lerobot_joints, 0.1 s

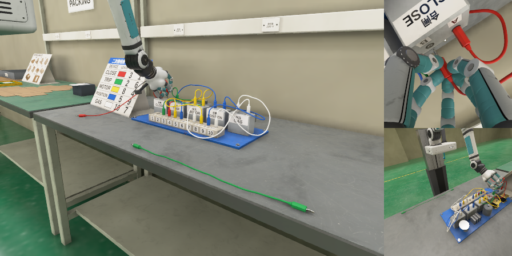R joints -8 65 93 -2 -36 3, 789 110 139, 84 14 -53, 53 6 85, 13, tips 0 -24 144, 11 -4 147, 6 8 145, -6 8 145, -10 -4 147. Torso joints 851. Camera -80 -672 302, 77 57 -29, 59 -80 2
{"j1.pos": -8.1, "j2.pos": 64.7, "j3.pos": 93.4, "j4.pos": -2.1, "j5.pos": -36.3, "j6.pos": 2.7, "grip.pos": 8, "thumb_x.pos": 0.0, "thumb_y.pos": -23.6, "thumb_z.pos": 144.3, "index_x.pos": 11.3, "index_y.pos": -4.4, "index_z.pos": 146.8, "middle_x.pos": 6.2, "middle_y.pos": 8.1, "middle_z.pos": 145.3, "ring_x.pos": -6.0, "ring_y.pos": 7.8, "ring_z.pos": 144.8, "little_x.pos": -10.1, "little_y.pos": -4.2, "little_z.pos": 146.7, "t1.pos": 851.5}

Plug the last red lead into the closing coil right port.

{"j1.pos": -8.2, "j2.pos": 65.6, "j3.pos": 92.8, "j4.pos": -1.6, "j5.pos": -36.5, "j6.pos": 5.0, "grip.pos": 10, "thumb_x.pos": 0.0, "thumb_y.pos": -4.5, "thumb_z.pos": 133.1, "index_x.pos": -22.8, "index_y.pos": 7.2, "index_z.pos": 118.1, "middle_x.pos": -13.3, "middle_y.pos": -18.6, "middle_z.pos": 118.7, "ring_x.pos": 12.2, "ring_y.pos": -16.9, "ring_z.pos": 119.5, "little_x.pos": 22.4, "little_y.pos": 6.8, "little_z.pos": 118.1, "t1.pos": 851.5}
